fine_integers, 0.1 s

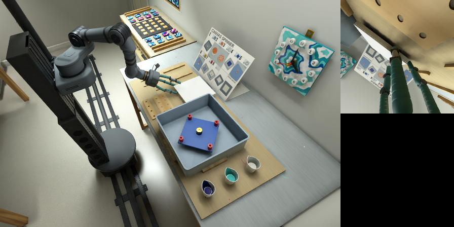R 602 -198 871, 78 -33 -53, -49 20 -85, 65. Base. Camera 243 -1062 1737, 20 60 -77, 90 -42 -9
60170,-19774,87073,-13068,19602,-10926,6526,0,0,0

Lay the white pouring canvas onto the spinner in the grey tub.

60192,-20723,87061,-13380,19287,-10746,6525,2,2,-1
